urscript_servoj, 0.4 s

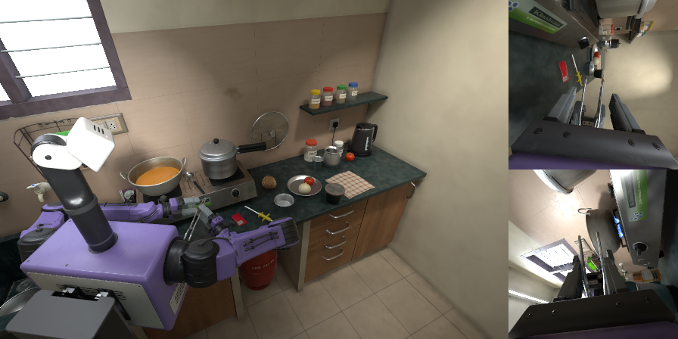R joints 74 52 58 108 98 -64 104, 496 -67 186, 57 77 28, 0 34 -94, 39. L joints 69 46 85 116 -11 23 150, 517 -33 199, 57 -77 -27, -1 -34 94, 62. Torso joints 815. Base. Camera -312 -466 974, 82 14 -55, 13 -99 -5
servoj([1.2981, 0.9030, 1.0143, 1.8832, 1.7018, -1.1256, 1.8206]) # right
rq_move(150) # right
servoj([1.2115, 0.7976, 1.4844, 2.0327, -0.1981, 0.4087, 2.6236]) # left
rq_move(87) # left
set_torso([0.815])
set_base([0.000, 0.000, 0.0000])

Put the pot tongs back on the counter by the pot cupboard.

servoj([1.2917, 0.8999, 1.0179, 1.8799, 1.7036, -1.1343, 1.8279]) # right
rq_move(177) # right
servoj([1.2034, 0.7061, 1.4920, 1.9384, -0.1953, 0.4076, 2.6231]) # left
